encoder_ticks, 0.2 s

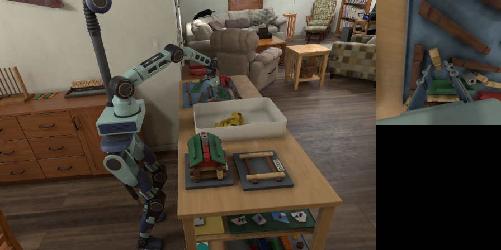R joints -34 68 13 53 -8 49 12, 569 479 33, 8 21 -98, -50 86 14, 33. Torso joints 388. Base. Camera 381 -1233 764, -2 87 -49, 100 -3 -9
1667,2820,2199,2647,1961,2607,2188,33,388,0,0,2048

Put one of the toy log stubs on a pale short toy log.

1667,2822,2199,2646,1961,2607,2188,0,388,0,0,2048
